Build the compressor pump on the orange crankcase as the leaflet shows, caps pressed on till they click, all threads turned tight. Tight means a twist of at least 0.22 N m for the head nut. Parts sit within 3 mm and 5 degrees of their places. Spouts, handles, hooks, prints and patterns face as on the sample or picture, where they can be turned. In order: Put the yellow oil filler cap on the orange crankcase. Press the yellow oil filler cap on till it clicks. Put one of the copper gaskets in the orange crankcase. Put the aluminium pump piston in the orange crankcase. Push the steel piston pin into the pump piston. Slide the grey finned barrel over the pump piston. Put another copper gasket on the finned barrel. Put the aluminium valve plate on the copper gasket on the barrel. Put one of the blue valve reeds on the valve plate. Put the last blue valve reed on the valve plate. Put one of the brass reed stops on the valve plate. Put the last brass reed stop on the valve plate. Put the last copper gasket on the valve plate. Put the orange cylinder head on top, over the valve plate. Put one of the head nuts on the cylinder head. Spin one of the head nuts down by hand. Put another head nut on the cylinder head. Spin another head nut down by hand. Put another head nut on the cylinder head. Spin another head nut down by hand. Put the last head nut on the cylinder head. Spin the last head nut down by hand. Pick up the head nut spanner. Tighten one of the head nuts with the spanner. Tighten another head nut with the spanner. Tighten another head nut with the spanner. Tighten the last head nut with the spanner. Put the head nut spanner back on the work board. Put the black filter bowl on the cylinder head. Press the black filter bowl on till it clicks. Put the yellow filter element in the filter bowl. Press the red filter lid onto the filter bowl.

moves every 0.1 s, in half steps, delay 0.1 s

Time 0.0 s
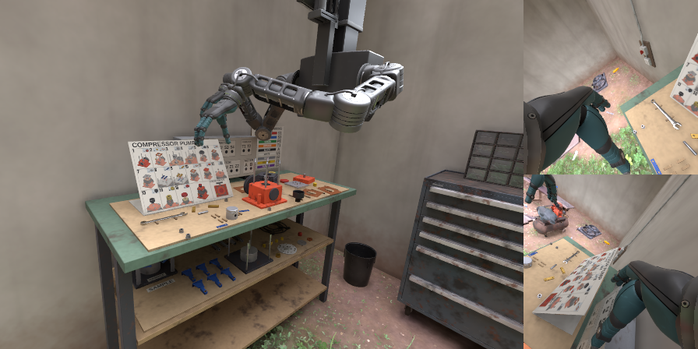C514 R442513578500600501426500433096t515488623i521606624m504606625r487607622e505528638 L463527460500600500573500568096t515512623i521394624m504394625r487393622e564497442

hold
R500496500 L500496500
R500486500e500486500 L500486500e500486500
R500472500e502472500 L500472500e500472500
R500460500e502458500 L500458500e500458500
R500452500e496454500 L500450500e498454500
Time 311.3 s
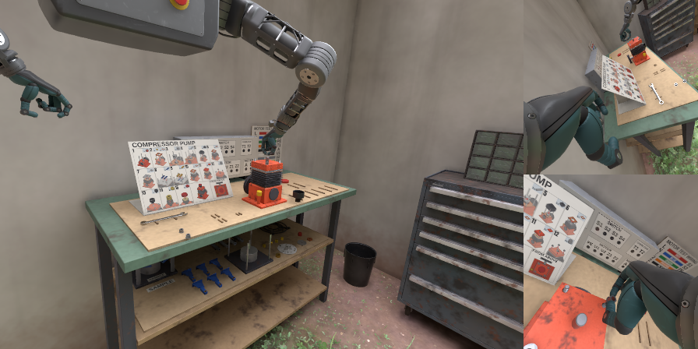C514 R512552555501600500446500584003t517534606i518559608m506545562r490543556e539465457 L339517448499600500446499416030t515484607i516422608m506456574r490460566e306456342

R500508500e488522492
R500510500e486522492
R500508500e486522492
R500510500e486520494
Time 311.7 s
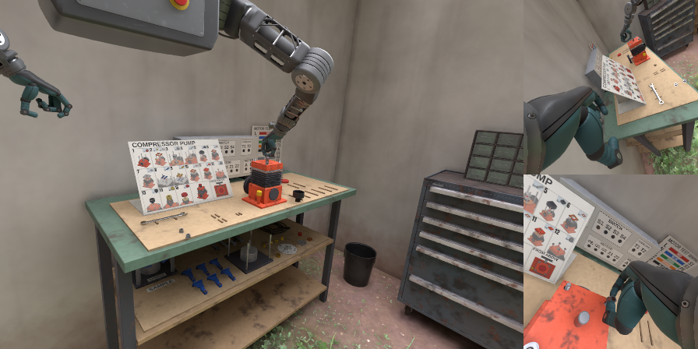C514 R513554555501600500446500584003t517534606i518559608m506545562r490543556e536470454 L339516448499600500446500416030t515484607i516422608m506456574r490460566e306455342

R500514500e486522494
R500516500e486522496
Re490516498
R500504500
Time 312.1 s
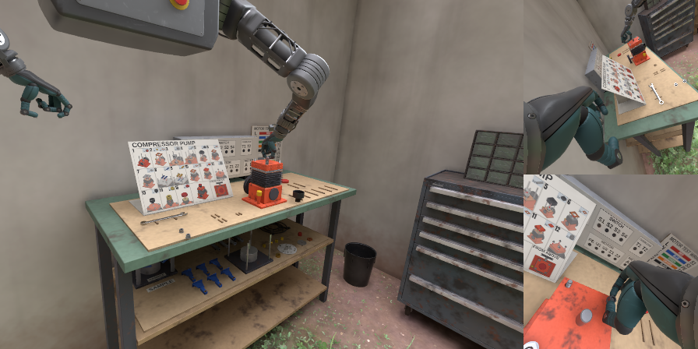C514 R513557555501600500446500584003t518534606i518558608m506545562r490543556e534474454 L339517448499600500446500416030t515484607i516422608m506456574r490460566e306456342

hold
hold
R500502500500534500500e471534469
R500502500500566500500e441562442
R500500498500586500500
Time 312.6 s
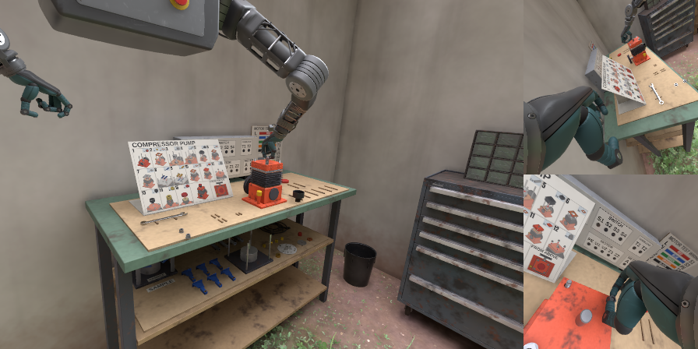C514 R513557555501600500452501588003t518534606i518558608m506545562r490543556e532477452 L339517448499600500446500416030t515484607i516422608m506456574r490460566e306456342

R500500498500590500500t500504499i501493496
R500500498500594500500e375592465
R500500500500602500500
R500500500500612498500
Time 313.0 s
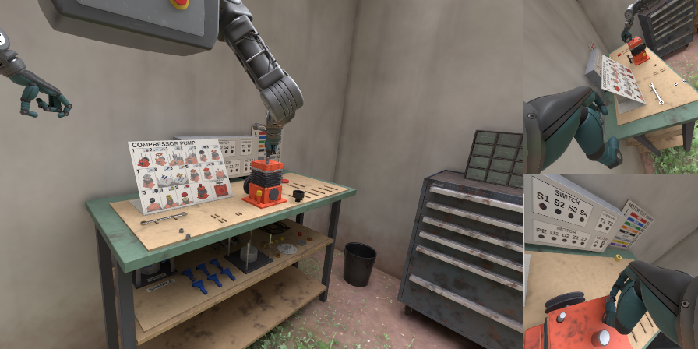C514 R513557554500600500512500599003t518534606i518559608m506545562r490543556e512494441 L339517448499600500446499416030t515484607i516422608m506456574r490460566e306456342

R496502498500618498500e367562537
R496502498500618500500e437532554
R496504498500618500500t501505498e492512572
R494504498500620500500e514504590
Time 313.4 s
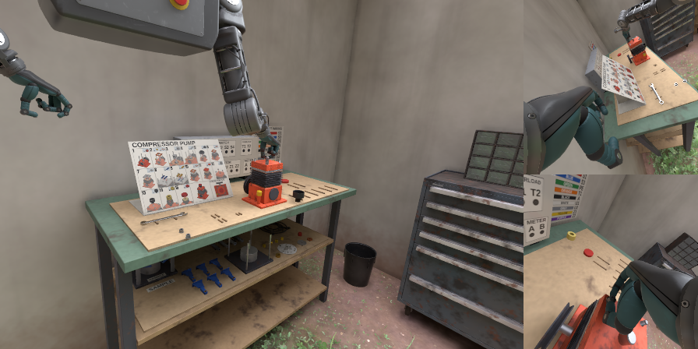C514 R513557554500600500579500561003t517533606i518558608m506545562r490543556e487506447 L339517448499600500446499416030t515484607i516422608m506456574r490460566e306456342

R496504498498620500500e501504602
R496502500498620500500e463508609
R496502502500620500500
R496502502500618500500
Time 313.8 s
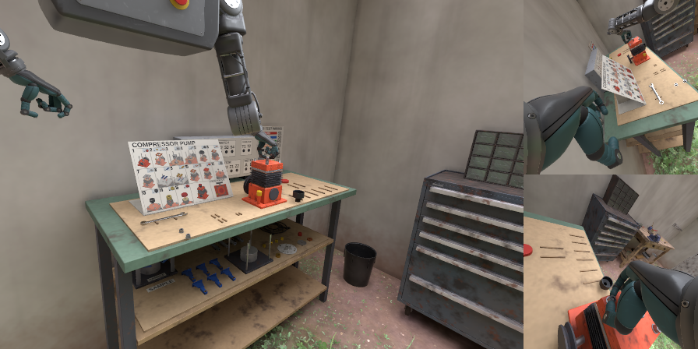C514 R512557553501600501596499472003t517534606i518558607m506545562r490543556e481508471 L339517448499600500446500416030t515484607i516422608m506456574r490460566e306456342

R498500504500616500500e421484614
R500500504500612500500e409470620
R502500504500612500500e405452628
R502500504500614500500e427434630
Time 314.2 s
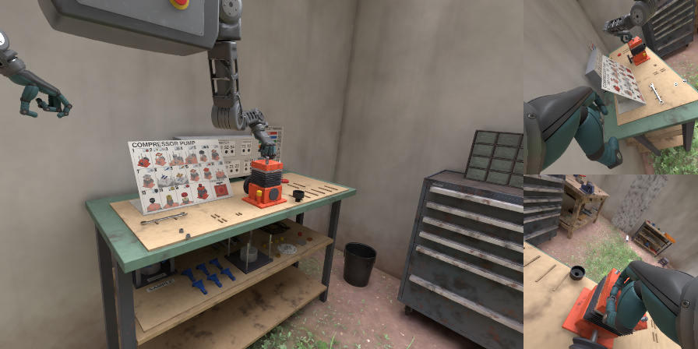C514 R512557553501600501555500417003t517534606i518558608m506545562r490543556e469505488 L339516448499600500446499416030t515484607i516422608m506456574r490460566e306456342

R502500504500618500500e461424621
R502500504502620500500e487418614
R504500504502620500500e501410606
R504500504502618500500e513402598
